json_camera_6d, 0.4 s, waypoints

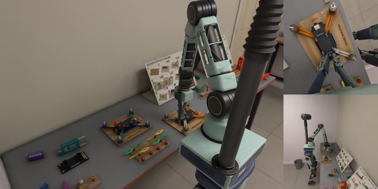R 236 122 1254, 2 85 52, 50 45 -74, 14. Base. Camera 833, -1 -85 -53
{"arm": {"position": [0.236, 0.122, 1.254], "rotation": [0.867, -0.273, 0.417, 0.498, 0.448, -0.742], "gripper": 0.014}, "base": [0.000, 0.000, 0.000]}

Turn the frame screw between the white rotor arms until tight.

{"arm": {"position": [0.238, 0.123, 1.253], "rotation": [0.641, -0.413, 0.647, 0.767, 0.330, -0.550], "gripper": 0.000}, "base": [0.000, 0.000, 0.000]}
